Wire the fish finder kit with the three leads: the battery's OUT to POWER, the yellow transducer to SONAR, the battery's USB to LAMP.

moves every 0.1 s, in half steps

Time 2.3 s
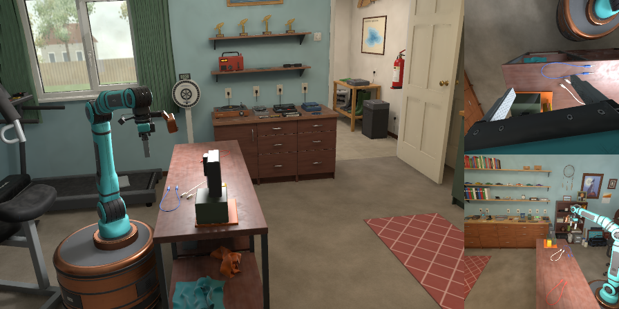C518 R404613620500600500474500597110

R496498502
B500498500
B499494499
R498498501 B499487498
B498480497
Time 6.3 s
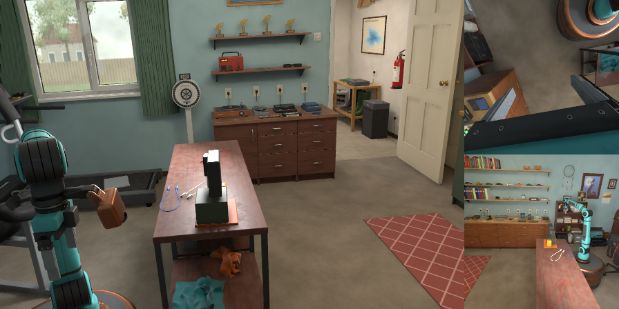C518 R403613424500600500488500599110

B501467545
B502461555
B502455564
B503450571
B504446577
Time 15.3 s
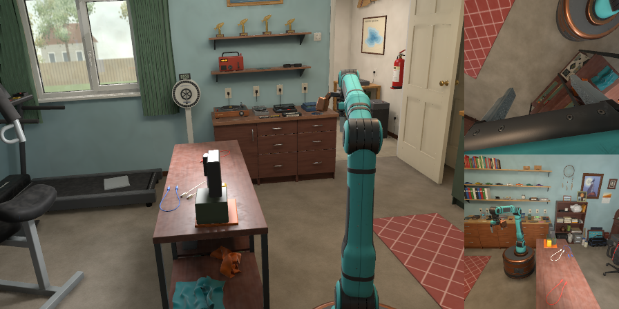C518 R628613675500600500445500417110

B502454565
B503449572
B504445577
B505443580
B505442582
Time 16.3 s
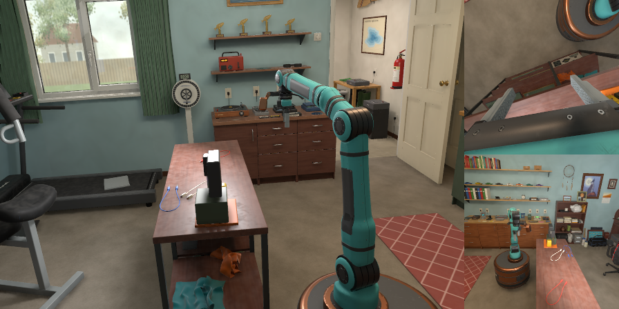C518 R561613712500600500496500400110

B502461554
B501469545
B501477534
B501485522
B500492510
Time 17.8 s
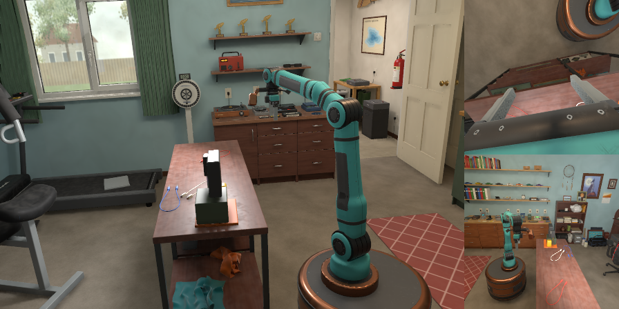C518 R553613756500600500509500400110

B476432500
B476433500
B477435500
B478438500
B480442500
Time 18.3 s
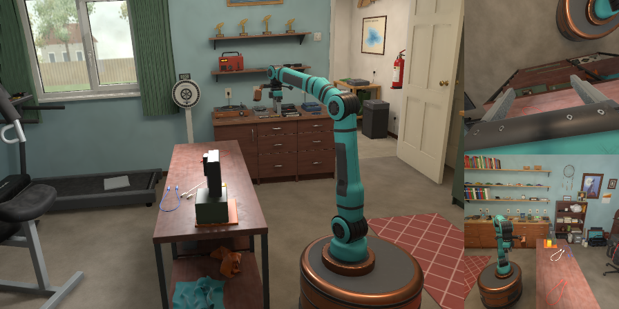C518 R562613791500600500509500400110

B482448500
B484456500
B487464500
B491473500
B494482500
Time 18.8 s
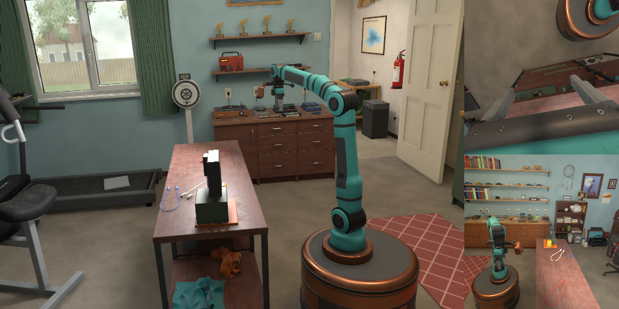C518 R567613811500600500509500400110

hold
hold
hold
hold
hold
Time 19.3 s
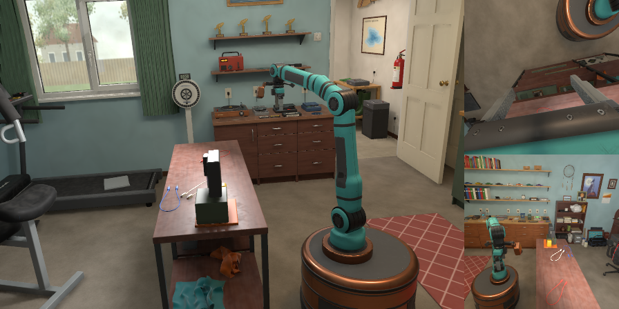C518 R567613812500600500509500400110

R483504494500500500460
R459512489501498502460
R425526485500494504460
R400536482499488509460
R381542479499480513466
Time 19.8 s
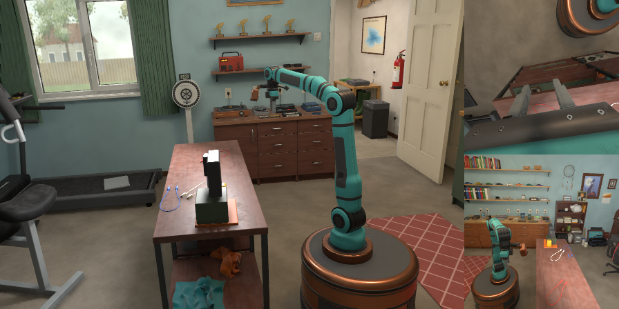C518 R555618810498600499512500401035

R372546476496474517500
R366546472496470521500
R364546473494468522500
R362546474494468522500
R361546472494468522500
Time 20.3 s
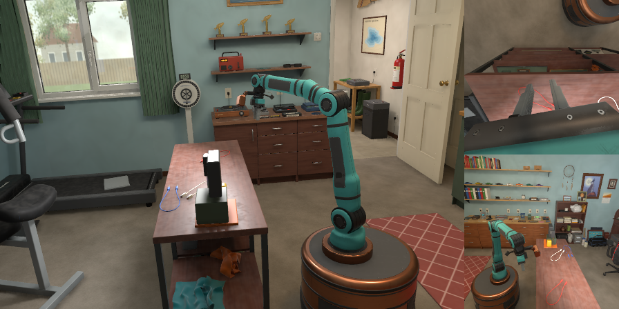C518 R529627805486599494532499405032

R361546472492468523500
R363546471492468523500
R363546471489468522500
R363546471489466522500
R363546471487466520500
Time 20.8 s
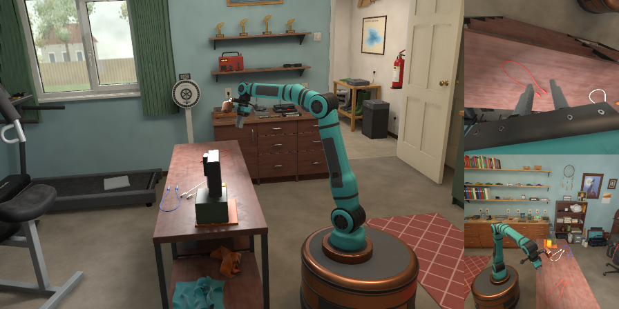C518 R501637800475596484552499415032

R363546471487466520500
R363546471487468520500
R364546469486468519500
R366548468486468519500
R368550467485468517500
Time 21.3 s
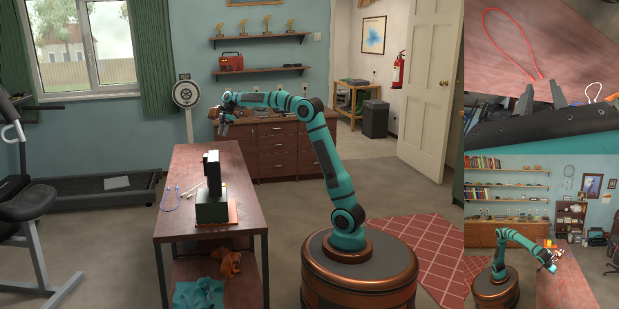C518 R474647795469590469570500429032

R372558466484468515500
R378564465484470515500
R395572465487478512500
R416574467490484508500
R442566469
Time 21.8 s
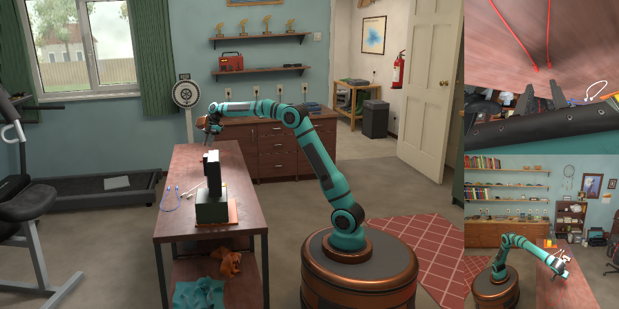C518 R452661788469584456581500442032

R464556476
R485536484
R494518491
hold
hold
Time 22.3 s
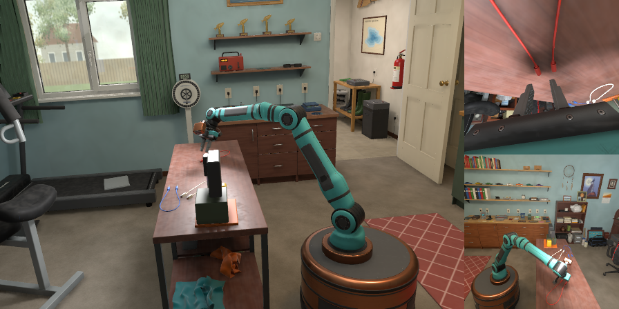C518 R449667786469584455582500442032

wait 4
R504494498
R506492498
hold
R503494497
hold
hold
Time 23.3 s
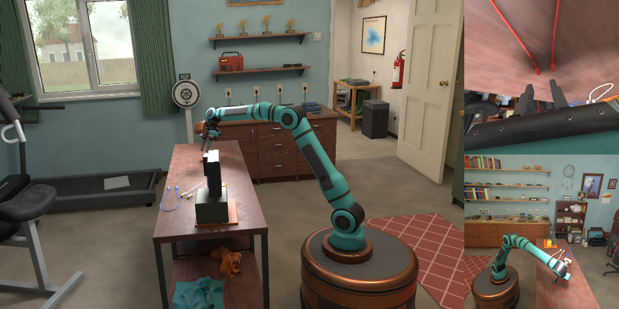C518 R449667786469584455582500442032

R496514495
R488530492501498502500
R483550490501496502500
R481558490
R488554492500496500500
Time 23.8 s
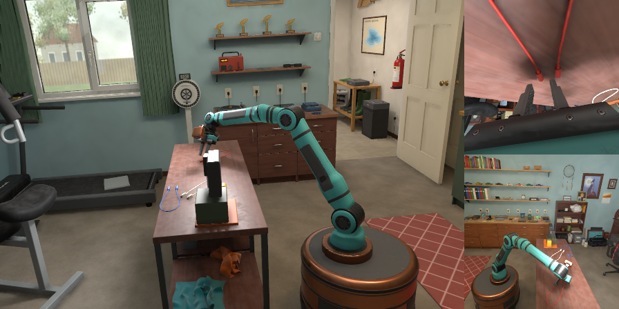C518 R446675785469584455583500444032

R493544494
R498532496
R499524498
R501514497
hold
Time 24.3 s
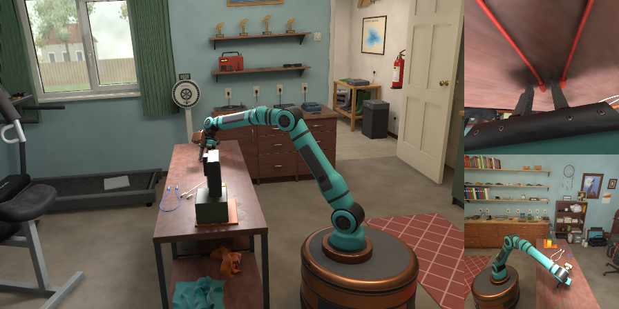C518 R445681784470584455583500444032

hold
R502498499500500500468
hold
hold
hold
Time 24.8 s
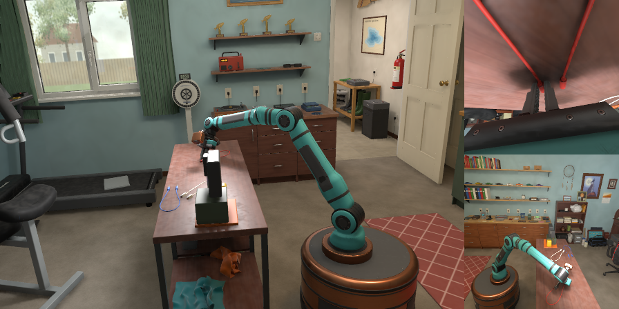C518 R445681784470584454583500445012

R502496499
R502478499
R503458497
R505434491
R507420486501500502500
R510426481
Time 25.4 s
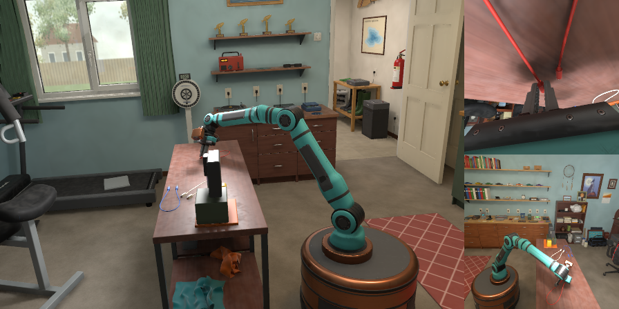C518 R446674783470584455583500444012

R511440478501502502500
R508460484
R504478490
hold
hold
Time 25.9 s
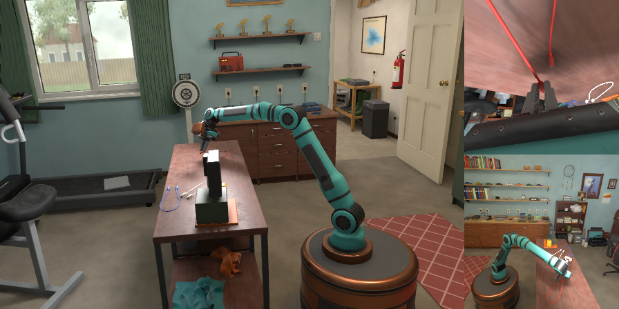C518 R447666781469584455583501444012

hold
R510482481
R518472460503502501500
R533466426503504503500
R543470398507508506500
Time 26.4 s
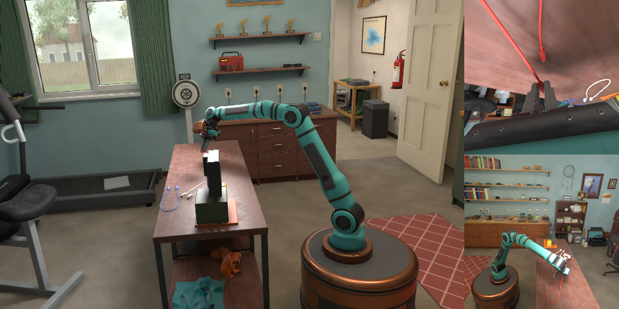C518 R449663774468584456582502443012

R550480378508514510500
R554486368509518511500
R557488363512520513500
R557490365512520513500
R557490363512520513500
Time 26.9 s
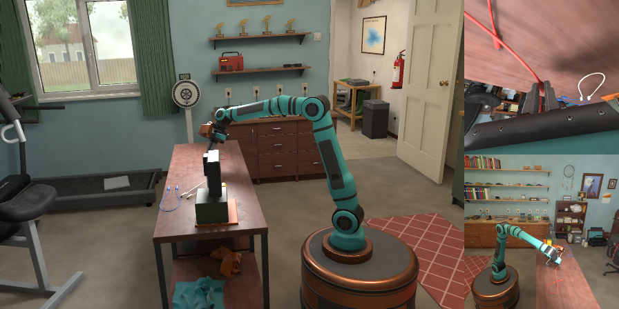C518 R459661748456584467574512434012

R557490365512522513500
R557490365513522512500
R559490364513522512500
R558490362515522511500
R559490364515522511500
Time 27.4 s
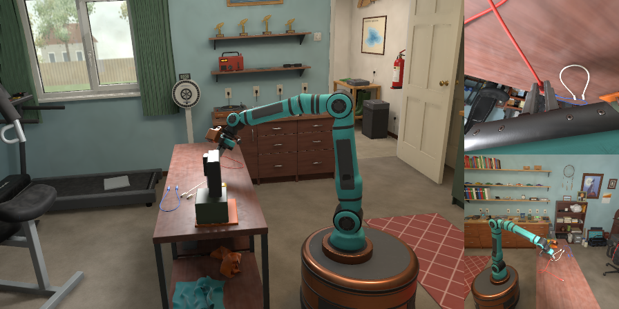C518 R470660722446582482561524425012

R559490364515522511500
R559490364515522511500
R559490364515520511500
R559490364515520511500
R557490365515520511500
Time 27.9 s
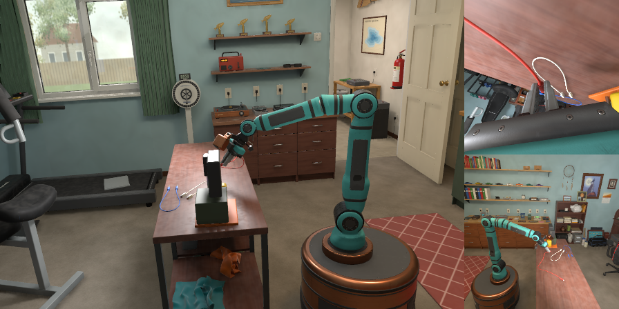C518 R481658695439579500548537420012

R557490365513522510500
R557490365515522509500
R557492365515522509500
R555494363515520509500
R555496363515520509500
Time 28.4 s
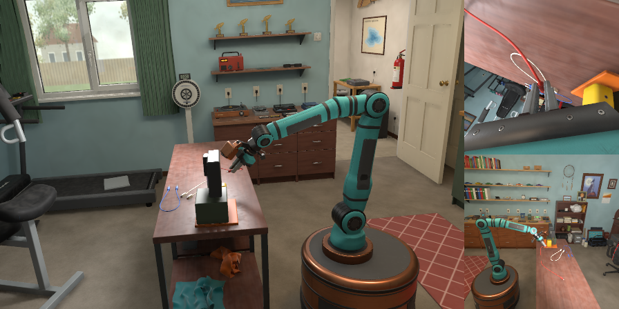C518 R492657668436575518533548419012

R552498362515522509500
R550500363516522508500
R548502362516522507500
R546506363517522506500
R545510361517522504500
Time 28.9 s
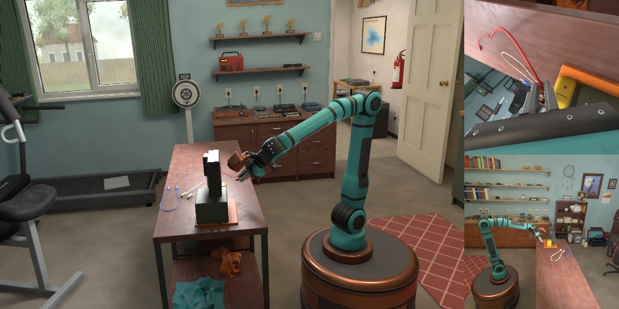C518 R502658640436568536519559421012

R543512362517522504500
R541516361517522504500
R540518359516522502500
R537522358516520502500
R533524357513518501500
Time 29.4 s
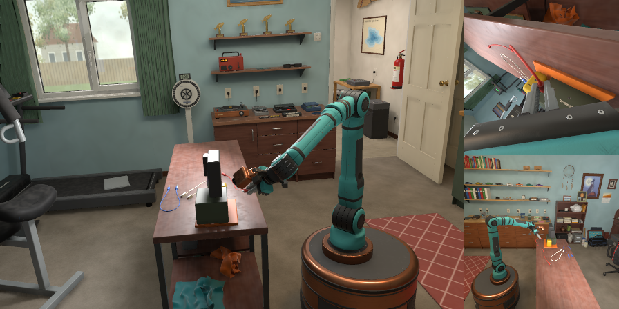C518 R509661612440562552506567426012

R518528359511514500500
R502534366508510499500
R476536389
R455536417504504498500
R444530452
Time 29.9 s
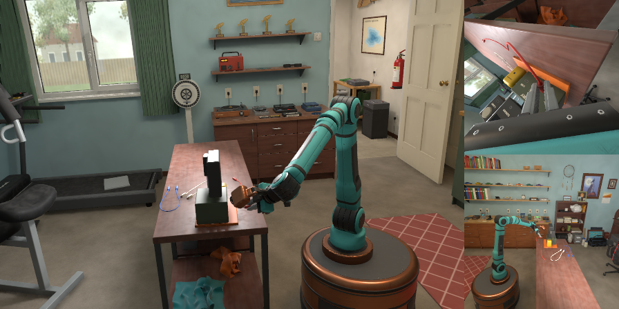C518 R506668589444559558502571430012

R445524477
R462514492
hold
R494500500
hold
hold
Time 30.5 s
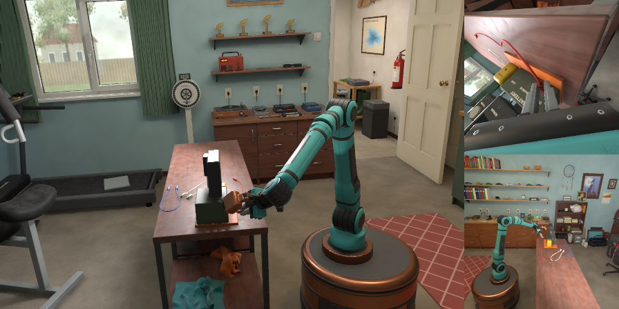C518 R500671587444559558502571430012

hold
hold
R500498504
hold
hold
R502496504
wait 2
R491494506500496504500
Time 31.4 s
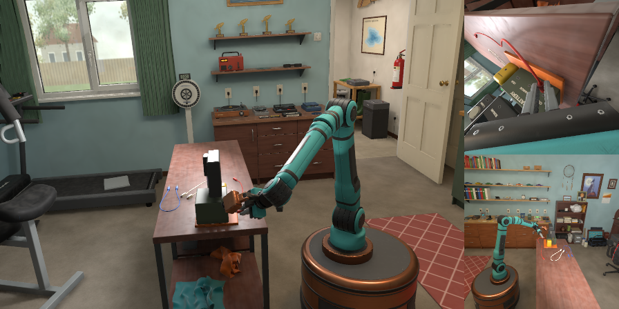C518 R500671587444559558502571430012

R480492508499494507500
R470492510497492510500
R465492510497492508500
R470494506
R478496505
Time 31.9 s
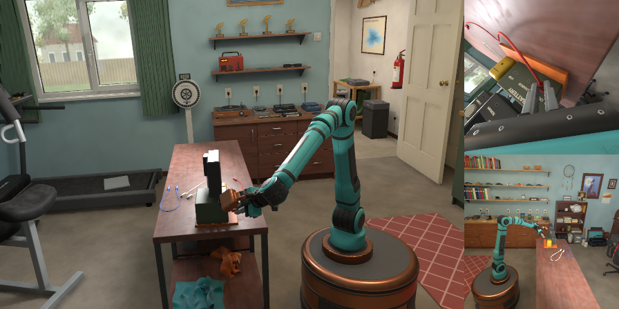C518 R494670589439557555502570429012

R484498502
R486498503501500502500
R486496503
R486496502
R484496502
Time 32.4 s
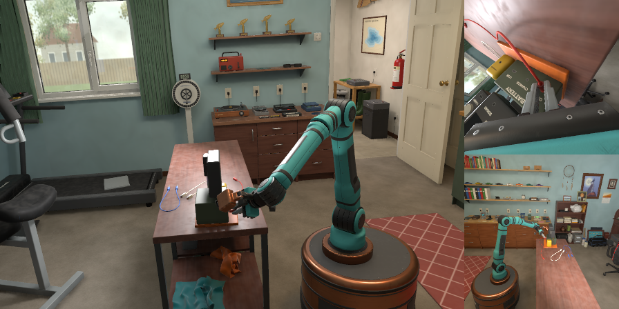C518 R492670589439557555502571429012

R484496502
R482496503
hold
R488496503
hold
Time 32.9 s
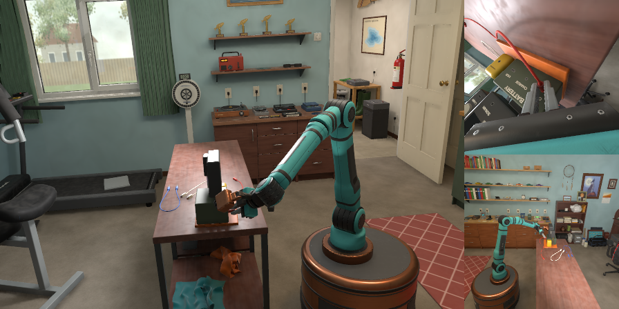C518 R491670588440557555502571429012

hold
R497496503
R503496503
R505496502
hold
hold
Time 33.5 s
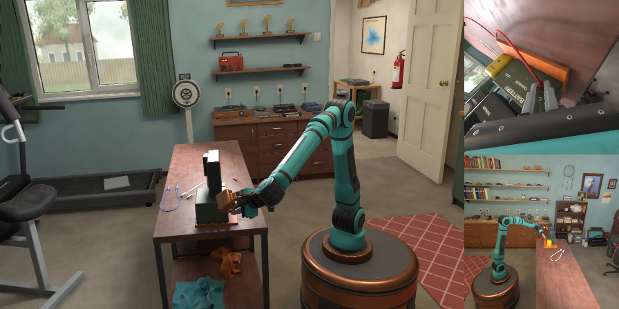C518 R491670588438557555502570429012

R503496503500500500516
hold
hold
hold
R504494500500500500504
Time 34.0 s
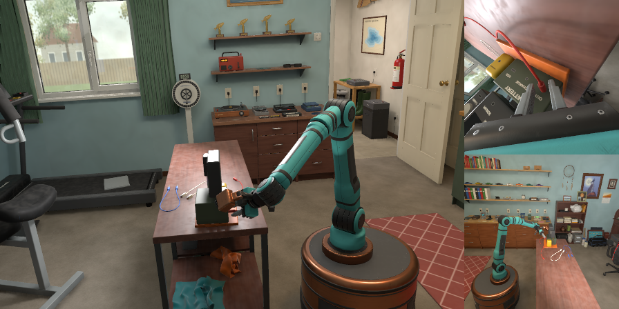C518 R491670589438557555502571429028

R519486492
R534474484
R557460481
R572450490498502501500
R577452531494508500500
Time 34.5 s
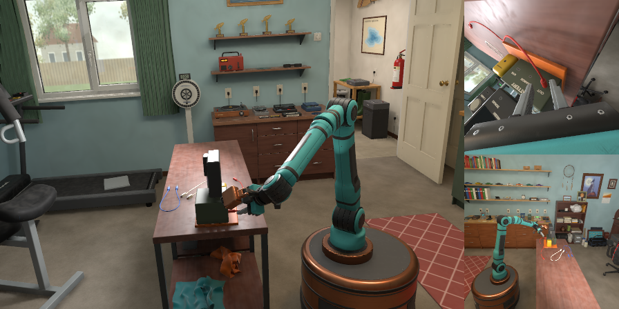C518 R498665586438557555502571429032

R575458573488516498500
R567468611480524499500
R560474627475532497500
R556480633471538499500
R553480632470540499500
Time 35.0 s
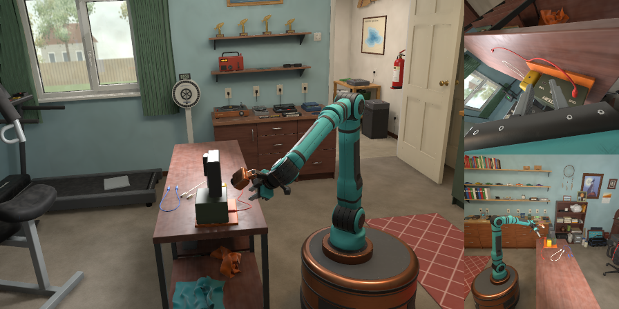C518 R511659605448564556490561421032

R548482634470542501500
R542482636471542503500
R532484638472542505500
R522484640473542507500
R508486641473542509500
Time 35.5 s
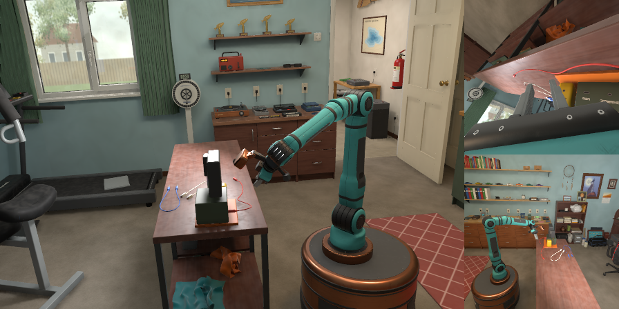C518 R519656631462574555466544417032

R497488642472542511500
R484492640473542513500
R473494641476542514500
R461494637477542518500
R453496634480542519500
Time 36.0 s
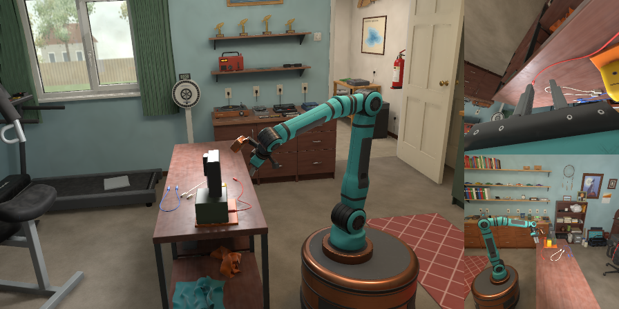C518 R516655659471582550440525424032

R446500632480542521500
R441504632482542520500
R439512633485540521500
R438522629487538520500
R444536618490530517500
